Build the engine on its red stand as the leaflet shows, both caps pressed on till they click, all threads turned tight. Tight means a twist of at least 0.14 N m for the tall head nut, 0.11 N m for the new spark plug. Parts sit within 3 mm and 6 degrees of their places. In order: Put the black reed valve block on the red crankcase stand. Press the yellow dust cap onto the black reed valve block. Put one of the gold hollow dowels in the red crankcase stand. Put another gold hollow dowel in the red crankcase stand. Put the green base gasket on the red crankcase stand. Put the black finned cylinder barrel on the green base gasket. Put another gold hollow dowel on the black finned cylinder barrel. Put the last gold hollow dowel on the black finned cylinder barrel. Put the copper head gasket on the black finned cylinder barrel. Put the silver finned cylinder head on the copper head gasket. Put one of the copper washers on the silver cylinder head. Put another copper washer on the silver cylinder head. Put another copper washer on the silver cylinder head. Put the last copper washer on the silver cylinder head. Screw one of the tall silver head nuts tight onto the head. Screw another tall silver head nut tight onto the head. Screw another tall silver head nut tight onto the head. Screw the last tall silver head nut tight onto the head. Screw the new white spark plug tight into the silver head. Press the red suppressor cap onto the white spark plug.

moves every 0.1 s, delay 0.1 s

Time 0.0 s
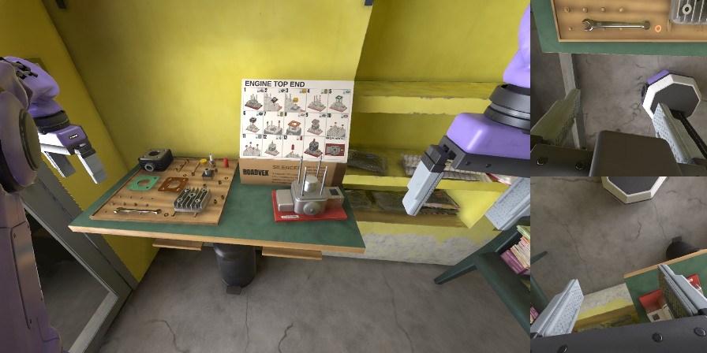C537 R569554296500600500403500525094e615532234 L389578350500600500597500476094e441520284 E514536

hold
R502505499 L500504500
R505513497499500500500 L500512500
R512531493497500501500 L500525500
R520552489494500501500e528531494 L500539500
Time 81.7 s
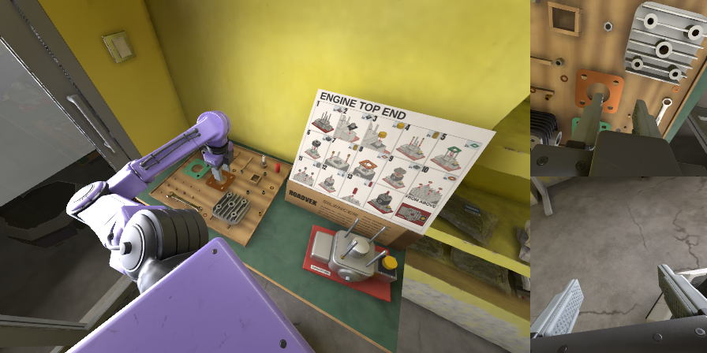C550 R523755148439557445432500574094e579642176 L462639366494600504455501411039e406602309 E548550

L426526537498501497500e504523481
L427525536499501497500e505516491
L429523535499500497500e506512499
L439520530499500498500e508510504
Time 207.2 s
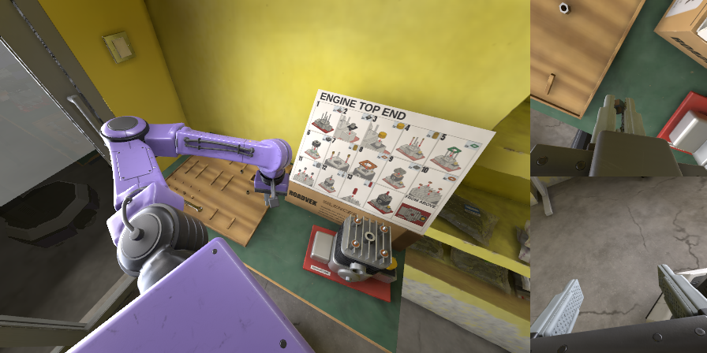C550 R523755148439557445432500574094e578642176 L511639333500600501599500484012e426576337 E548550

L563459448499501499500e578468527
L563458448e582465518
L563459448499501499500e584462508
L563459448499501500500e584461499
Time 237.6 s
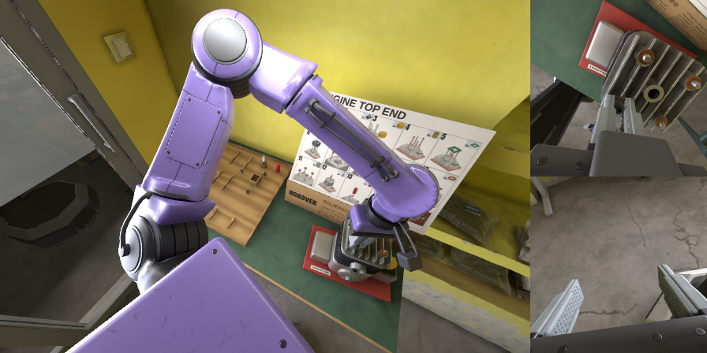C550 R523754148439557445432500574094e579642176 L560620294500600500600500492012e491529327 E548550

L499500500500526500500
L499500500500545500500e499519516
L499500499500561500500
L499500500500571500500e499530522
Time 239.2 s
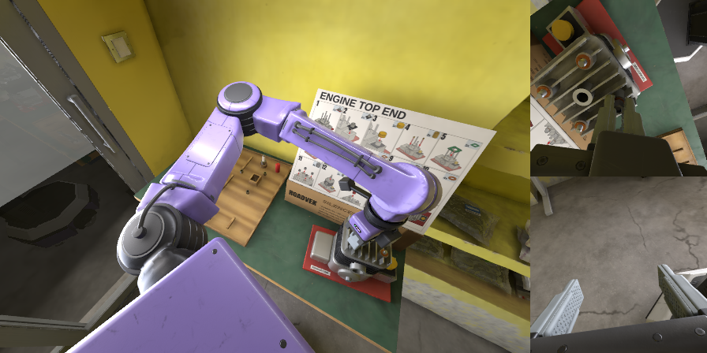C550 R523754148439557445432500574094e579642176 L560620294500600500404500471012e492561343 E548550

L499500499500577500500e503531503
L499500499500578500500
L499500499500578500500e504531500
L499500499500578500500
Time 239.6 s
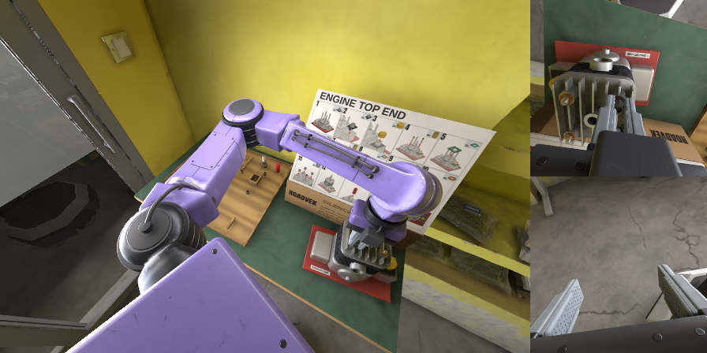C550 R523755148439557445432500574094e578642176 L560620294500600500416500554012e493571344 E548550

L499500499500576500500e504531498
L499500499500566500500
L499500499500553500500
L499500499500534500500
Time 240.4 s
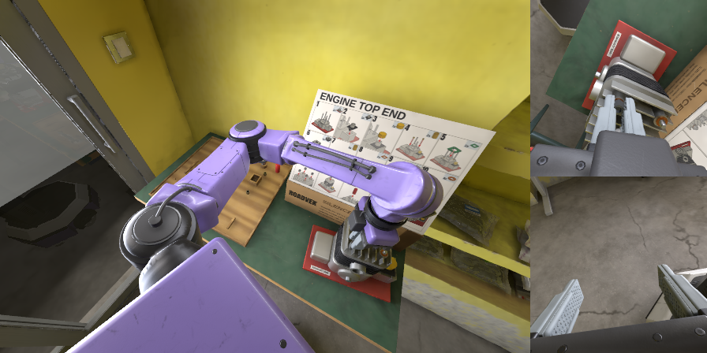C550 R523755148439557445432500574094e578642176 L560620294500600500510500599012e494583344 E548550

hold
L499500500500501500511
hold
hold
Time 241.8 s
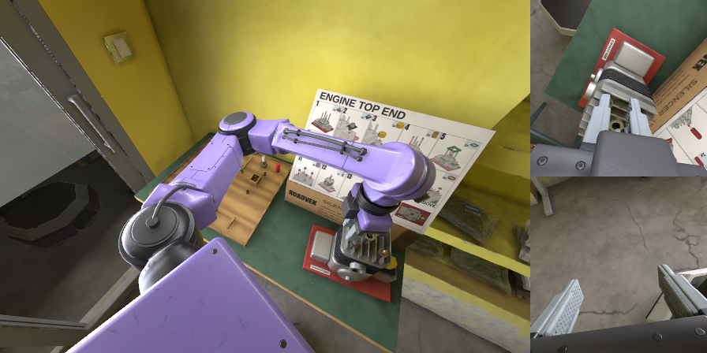C550 R523754149439557445432500574094e578642176 L554614300501600500505500600023e487578347 E548550

L439508556500480501500e413504505
L440516556500480501500e410506497
L441525555500480501500
L442534554500481501500
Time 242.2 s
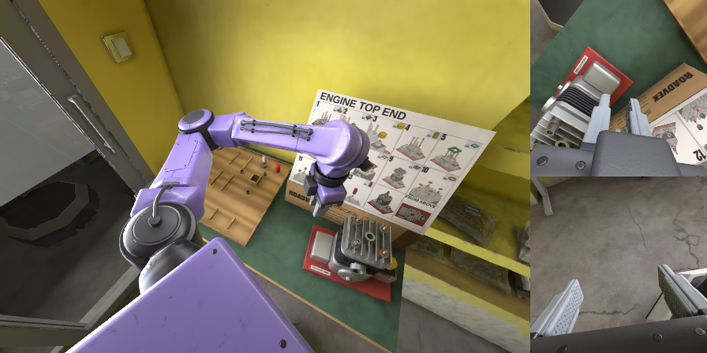C550 R523755148439557445432500574094e579642176 L536616317501600500484500599023e460580349 E548550

L443541553500481501500
L444544552500481501500
L444545552500481501500
L445545552501482501500
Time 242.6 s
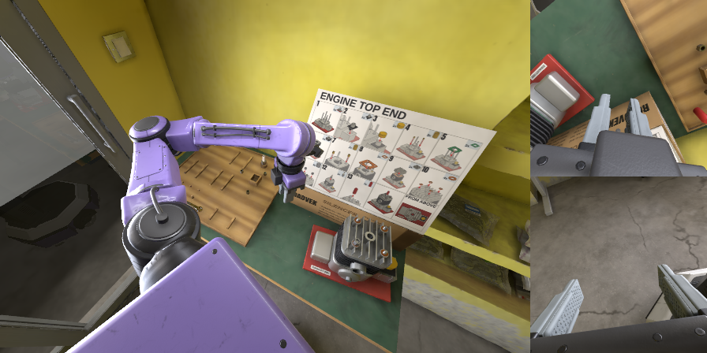C550 R523754148439557445432500574094e579642176 L518628334501600499463501593023e434580342 E548550

L445544552501482500500
L446544550501482500500
L448542548501483500500
L455536542501485500500e484490484
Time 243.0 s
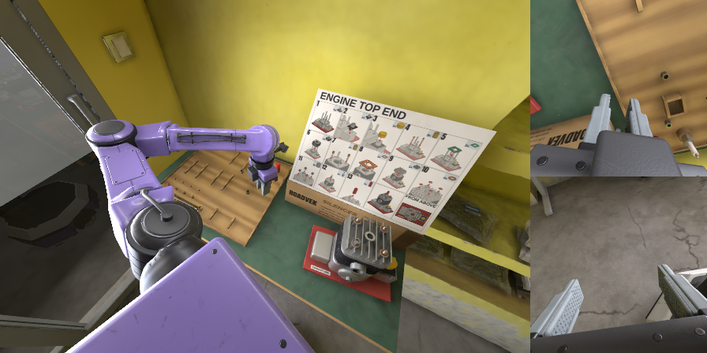C550 R523754148439557445432500574094e579642176 L500642350500600499445501584023e419576333 E548550

L464530534501488500500e490492490
L476528522e497496497
L486528513501496500500
L494521505
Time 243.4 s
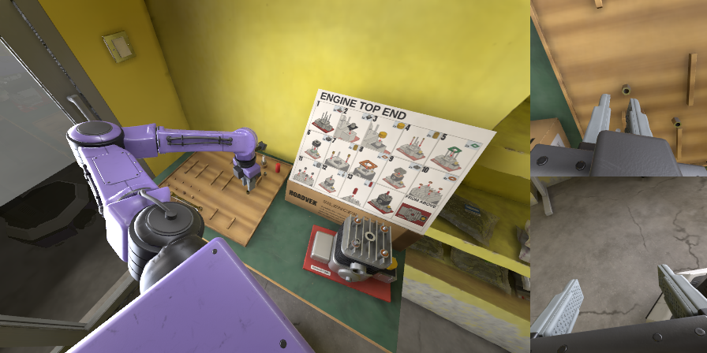C550 R523755148439557445432500574094e579642176 L488653362500600500433500575023e415573328 E548550

L498513502500499500500
hold
L500501500
hold
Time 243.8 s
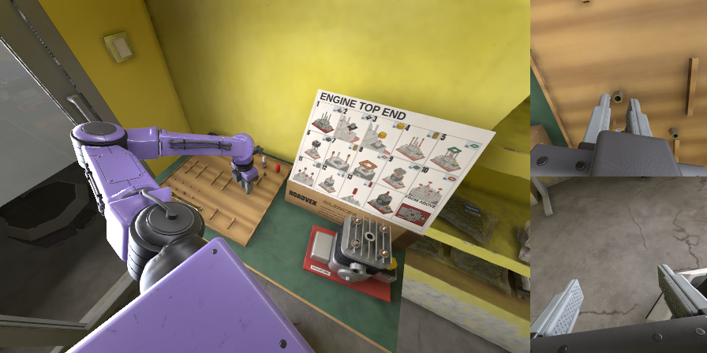C550 R523755148439557445432500574094e578642176 L486659364500600500432500574023e416574329 E548550

hold
hold
hold
L501499500
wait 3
L501509501500507500500
L501517501501513500500
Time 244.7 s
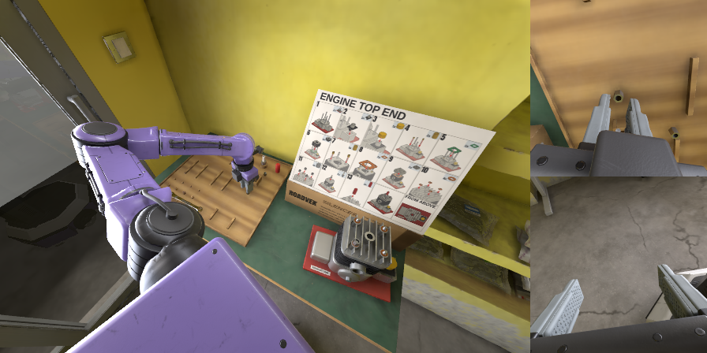C550 R523755148439557445432500574094e578642176 L486659364500600500432500574023e416574329 E548550

L501522501500513500500
L501520500
L500513500500504500500
L500507500
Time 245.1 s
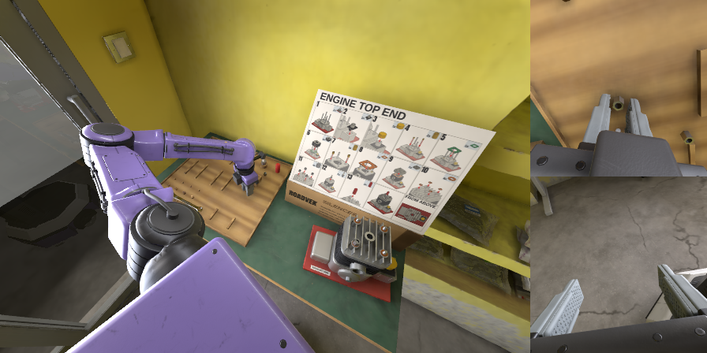C550 R523755148439557445432500574094e578642176 L487665364500600500442500581023e417576331 E548550

hold
hold
hold
L500500500500500500477
hold
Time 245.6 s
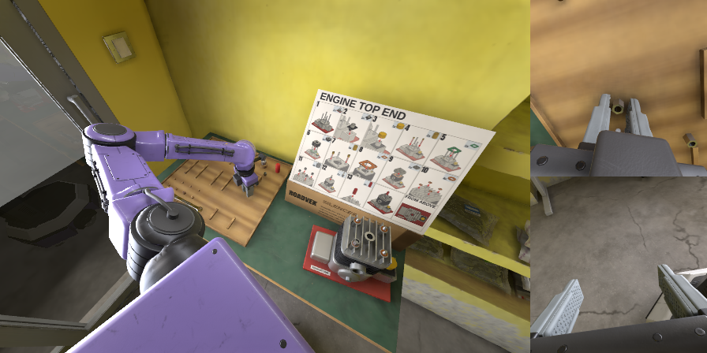C550 R523755148439557445432500574094e578642176 L487666364500600500443500582023e418576331 E548550

hold
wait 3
L500489500
L501476499500499500500
L503458498500496500500
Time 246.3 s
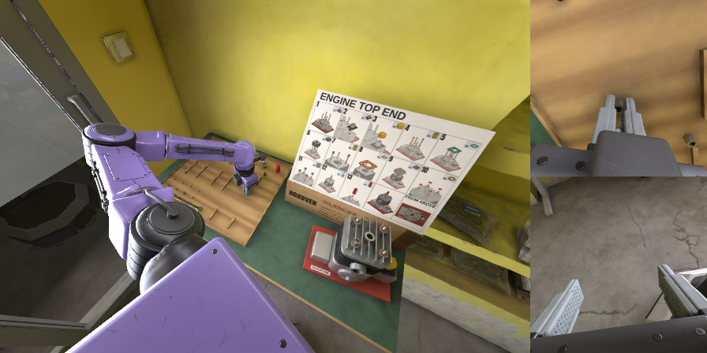C550 R523755148439557445432500574094e578642176 L487666364500600500443500582012e418576331 E548550

L506447496500492500500
L515450490500481500500
L525460483500469501500
L538469476499453501500
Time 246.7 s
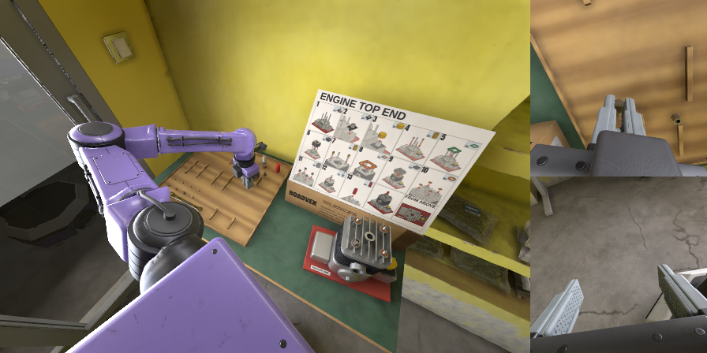C550 R523755148439557445432500574094e578642176 L488652363501600501436500577012e415574329 E548550

L548474470499442500500
L555475466499434500500
L557475463500430500500
L558474463500428500500e546520528
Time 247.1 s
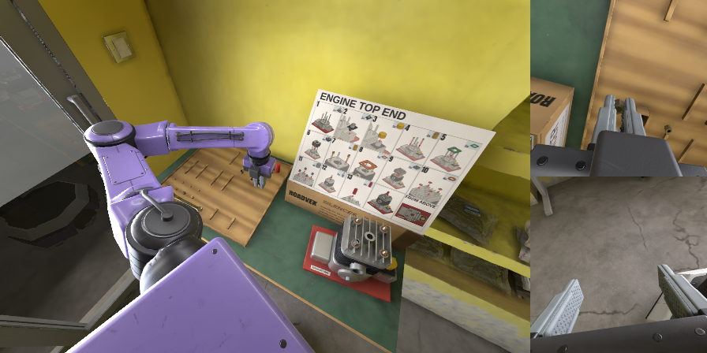C550 R523755148439557445432500574094e578642176 L502642354500600500405500530012e421576334 E548550

L558474463500428500500e550519528
L558475462499428500500
L558475462500428500500
L558474463500428500500
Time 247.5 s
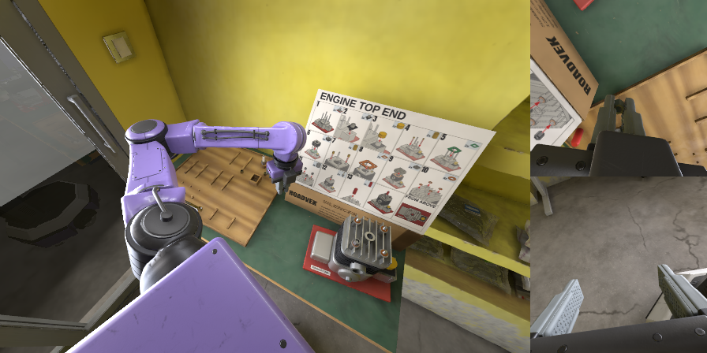C550 R523755148439557445432500574094e579642176 L521634343500600500411500453012e437582343 E548550

L558474463500427500500e568491516
L558474463500427500500e566484512
L557474462500428499500e566477505
L557474462500428499500e565470500
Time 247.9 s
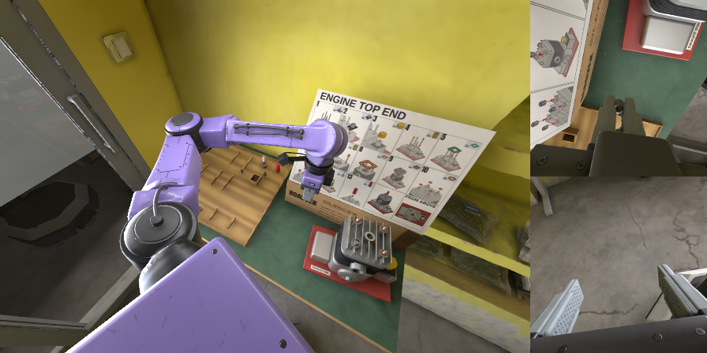C550 R523755148439557445432500574094e579642176 L539626331499600500472500404012e458580349 E548550

L557474462500428499500e564465494
L558474463500427499500e565462487
L558474463500428499500e562460481
L557475464500429499500e558459475
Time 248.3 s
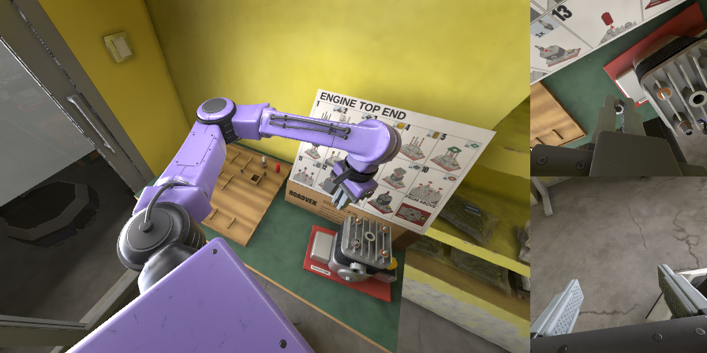C550 R523755148439557445432500574094e579642176 L558617319499600500549501413012e480570348 E548550

L554476465500432499500e553461471
L547479470500441499500e544467471
L537484476500453498500
L525498485500469498500
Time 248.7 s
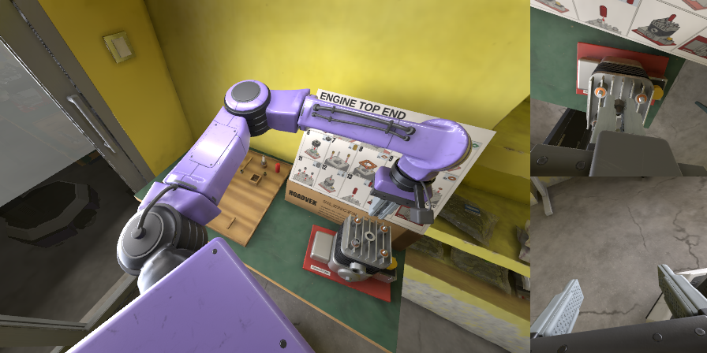C550 R523755148439557445432500574094e578642176 L575610308499600501595501469012e498557340 E548550

L514511492499482498500
L506515497
hold
hold
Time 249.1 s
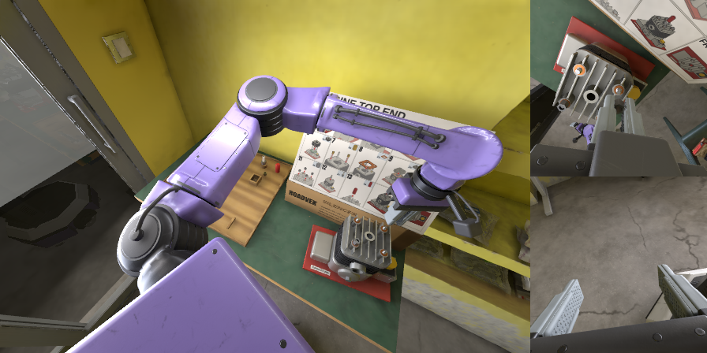C550 R523755148439557445432500574094e578642176 L581611303500600500600500497012e504554335 E548550

hold
hold
hold
L499508500
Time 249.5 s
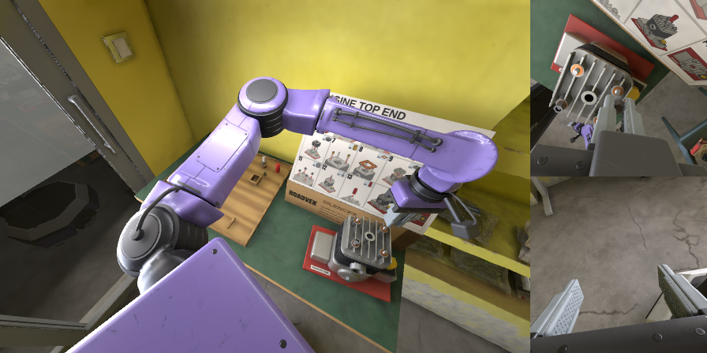C550 R523755148439557445432500574094e578642176 L582612303501600500600499497012e504555336 E548550

L499515500500500501500e502510502
L499519500
L499518500
L500513500
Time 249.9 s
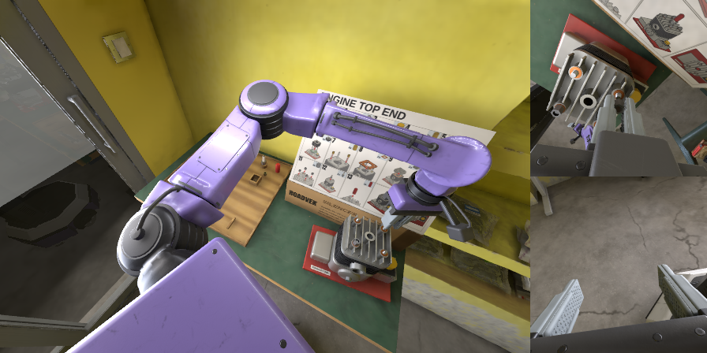C550 R523755148439557445432500574094e578642176 L581615303500600500600500497012e504557336 E548550

L500510500
L500505500
hold
hold
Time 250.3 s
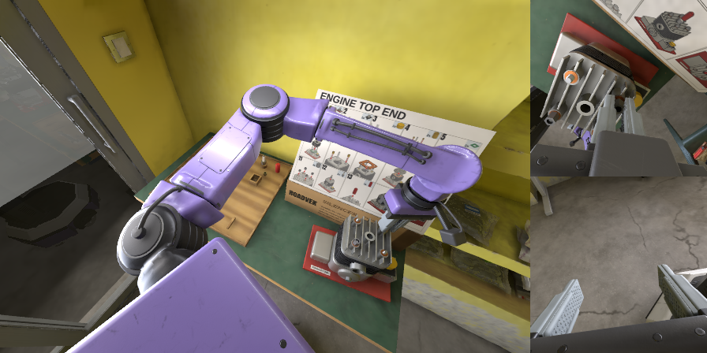C550 R523755148439557445432500574094e579642176 L581619303500600500600500497012e505558336 E548550

L500501500500512500500
L500500500500526500500e500511503
L499500500500546500500
L499500500500561500500e501524505
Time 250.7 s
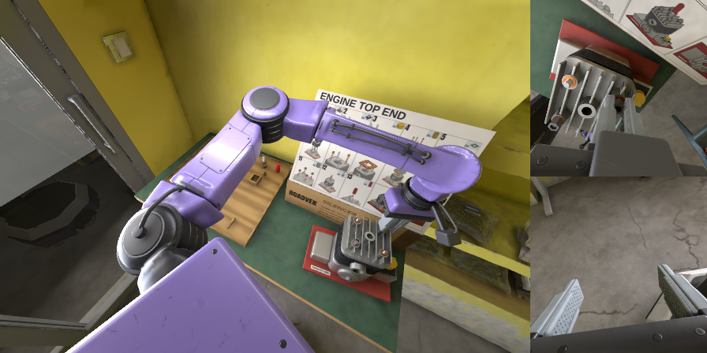C550 R523755148439557445432500574094e578642176 L581619303500600500598500482012e505559337 E548550

L499500500500572500500
L499500501500576500500e501528504
L499500501500578500500e502531503
L499500501500578500500
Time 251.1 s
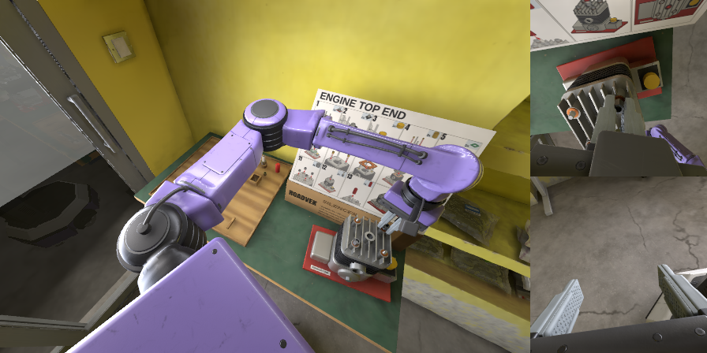C550 R523754148439557445432500574094e578642176 L581619303500600500557500418012e505566338 E548550

L500500501500578500500e503529500
L500500501500578500500
L500500501500578500500e504529497
L500500501500579500500
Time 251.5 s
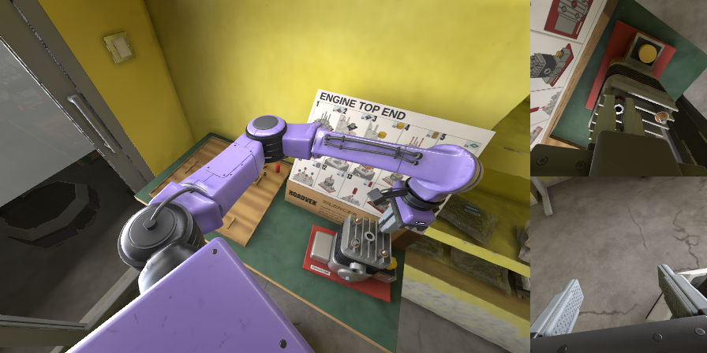C550 R523755148439557445432500574094e578642176 L581619304500600500475500403012e506576338 E548550

L500500501500579500500e505531494
L500500501500579500500
L500500501500578500500
L500501501500578500500
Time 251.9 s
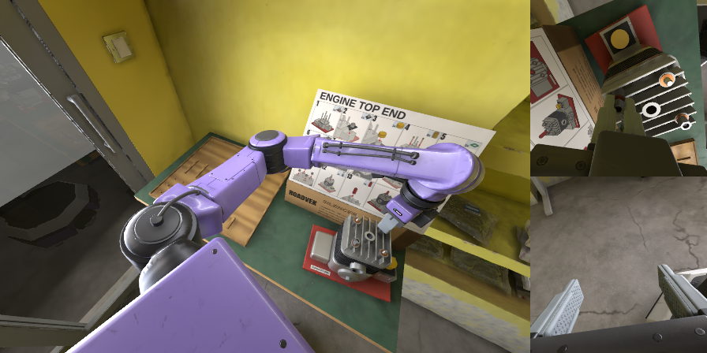C550 R523754148439557445432500574094e579642176 L581619304500600500409500458012e507585337 E548550

L500501501500578500500e502512496
L501501501500579500500e501505498
L501501501500579500500e500500500
L501501501500579500500e500500500
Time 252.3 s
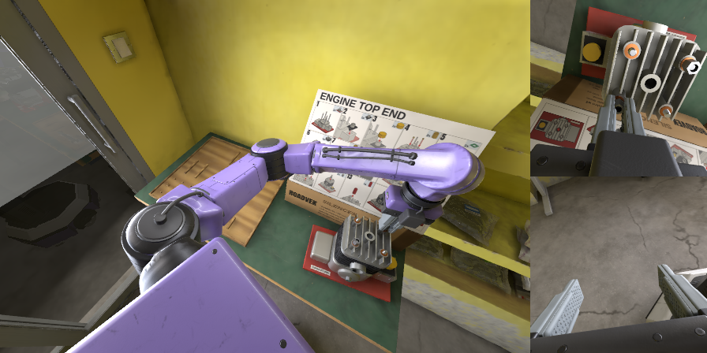C550 R523755149439557445432500574094e579642176 L581619304500600500409500542012e508590335 E548550

L501501500500578500500e500500500
L500501500500578500500e500500500
L500501500500578500500e500500500
L500501500500577500500e500500500
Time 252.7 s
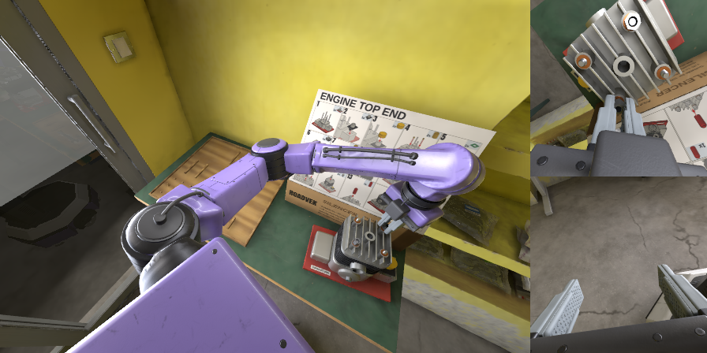C550 R523755148439557445432500574094e579642176 L582619304500600500474500596012e508589335 E548550

L500501500500567500500e500500500
L500501500500553500500
L500500500500533500500
L500500500500517500510
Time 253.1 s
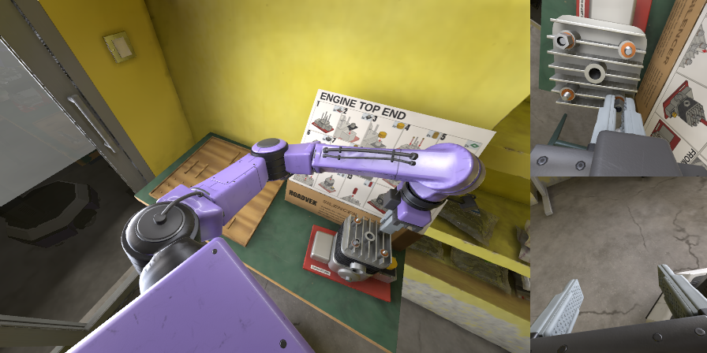C550 R523755149439557445432500574094e579642176 L582619303500600500543500590012e508589335 E548550

L500500500500507500509
L500500500500502500500
hold
L500500500500498500500
L500500500500488500500
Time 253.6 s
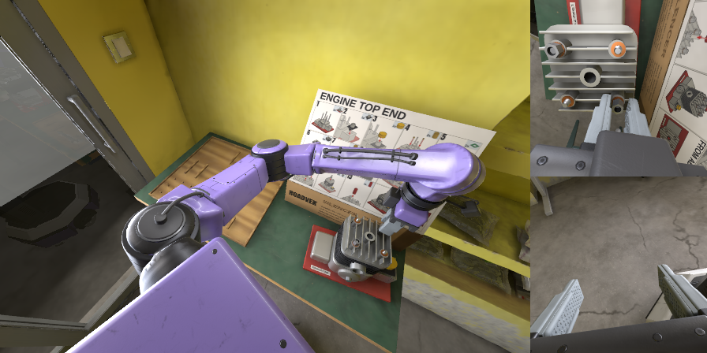C550 R523755148439557445432500574094e579642176 L581619303500600500552500585021e508590335 E548550

L500500500500474500500
L500500500500454500500
L500500501500438500500e495478507
L500500501500428500500
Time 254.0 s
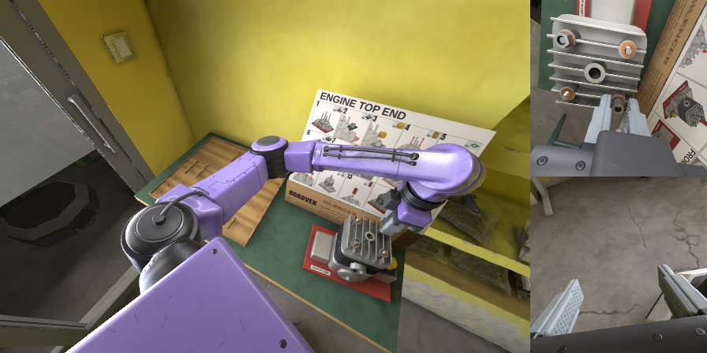C550 R523755148439557445432500574094e578642176 L581619303500600500531500595021e508587336 E548550

L500500501500424499500e495474506
L500499501500422499500e495473505
L499499500500422500500
L499499500500421500500e496473502
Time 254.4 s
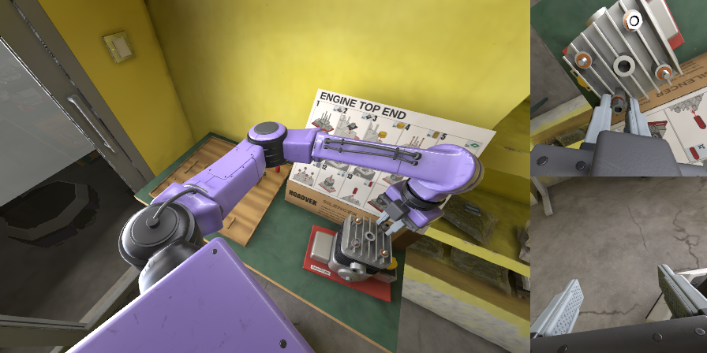C550 R523754148439557445432500574094e579642176 L581619304500600500452500588021e506579338 E548550

L499500500500421500500
L499500500500421500500e496474500
L500500500500422500500
L500499500500422500500e498474497
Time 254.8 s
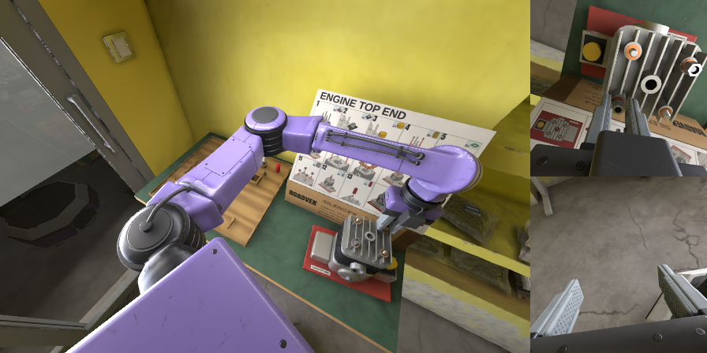C550 R523754148439557445432500574094e579642176 L581619303500600500402500519021e505569338 E548550

L500499500500422500500
L500499500500421500500e498474495
L500500500500421500500
L500500500500421500500e498475493
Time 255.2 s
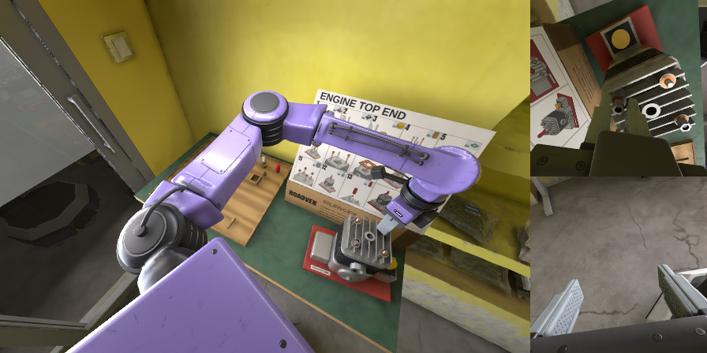C550 R523755148439557445432500574094e578642176 L581619303500600501422500438021e505561337 E548550

L500500500500422500500
L500499500500422500500e498473490
L500499500500422500500
L500499500500422500500e500473487
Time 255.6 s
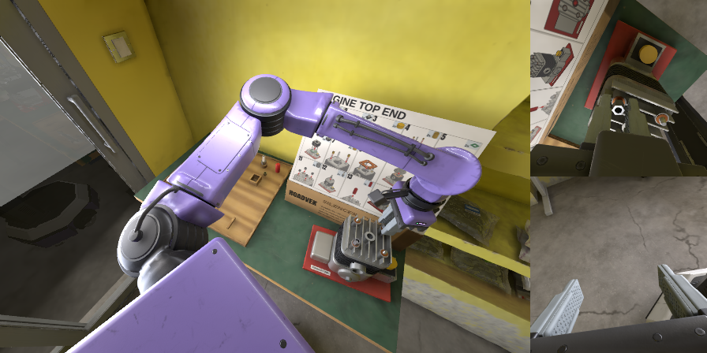C550 R523754148439557445432500574094e579642176 L581619303499600500498500400021e504552334 E548550

L500500500500421499500
L500500500500421499500e500474484
L500500500500423500500
L500499500500434500500e501478483
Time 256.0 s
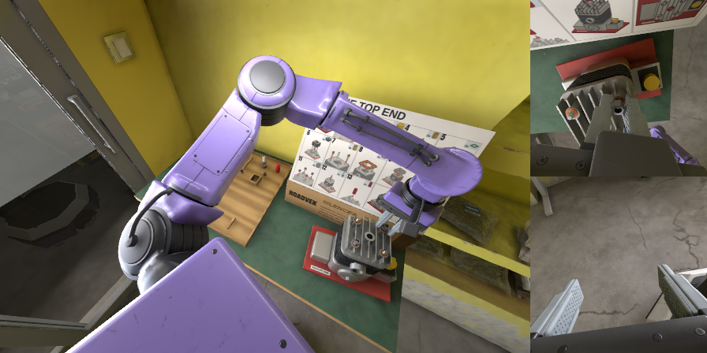C550 R523755148439557445432500574094e578642176 L581620303500600500575500434021e505543329 E548550

L500499501500448500500
L500499501500467500500
hold
hold
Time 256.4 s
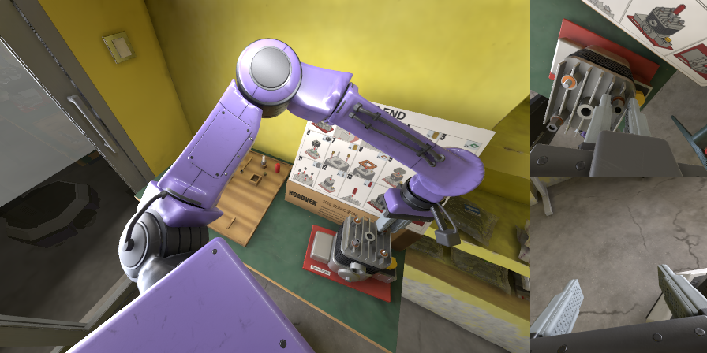C550 R523755148439557445432500574094e578642176 L581619304500600500600500492021e505536324 E548550

hold
L500500499
hold
L500500499500500500479
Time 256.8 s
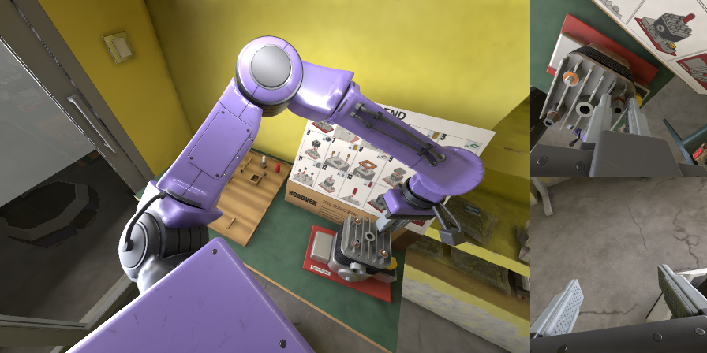C550 R523755148439557445432500574094e578642176 L581619304499600500600501498021e505536324 E548550

hold
hold
hold
L500500500500507500500
L500500500500518500500
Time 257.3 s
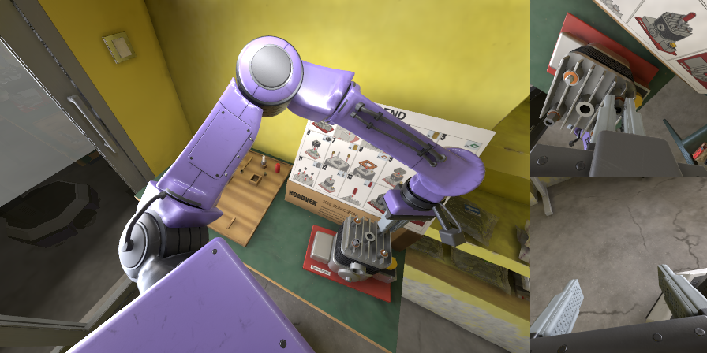C550 R523755148439557445432500574094e578642176 L581619303499600500600501498012e505536323 E548550

L500500500500535500500e498514512
L500500500500553500500
L500500500500566500500e498526520
L500500500500573500500
